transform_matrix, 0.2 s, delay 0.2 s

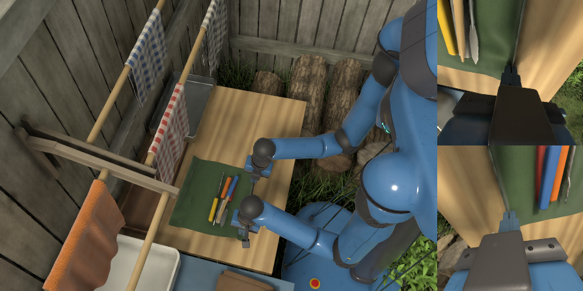R 423 -29 25, 12 0 -99, 99 0 12, 2. L 415 183 24, 12 0 -99, -99 0 -12, 2. Base. Camera 289 687 1423, 19 -50 -85, -96 -28 -5
right matrix: -0.001 0.992 0.124 0.423 1.000 0.001 0.002 -0.029 0.002 0.124 -0.992 0.025; gripper: 0.002
left matrix: -0.002 -0.993 0.122 0.415 -1.000 0.002 -0.003 0.183 0.003 -0.122 -0.993 0.024; gripper: 0.002
base: 0.000 0.000 0.000

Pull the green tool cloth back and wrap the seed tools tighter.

right matrix: -0.001 0.991 0.137 0.413 1.000 0.001 0.001 -0.028 0.001 0.137 -0.991 0.025; gripper: 0.004
left matrix: -0.003 -0.991 0.135 0.407 -1.000 0.002 -0.002 0.184 0.002 -0.135 -0.991 0.024; gripper: 0.004
